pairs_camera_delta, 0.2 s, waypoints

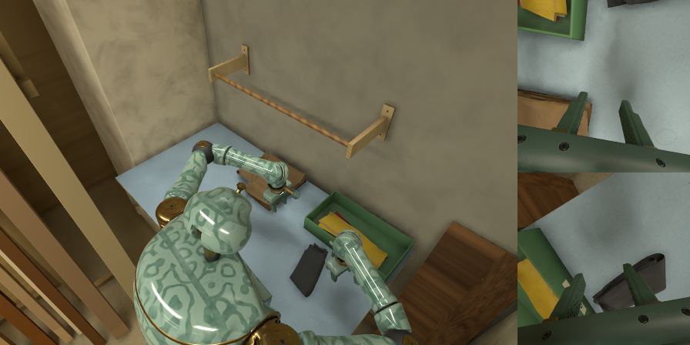R 291 354 1085, 11 65 75, -85 46 -28, 55. L 84 134 1269, 11 64 76, -75 55 -36, 46. Base. Camera 1158, -2 -71 -70

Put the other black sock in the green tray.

R: position x=-32 y=+29 z=-7 rotation rx=-1.3 ry=+0.1 rz=+3.5 grip=+4 | L: position x=-48 y=-3 z=+2 rotation rx=-1.7 ry=-1.5 rz=+2.3 grip=+3 | base forward=+0 left=+0 turn_left=+0.0
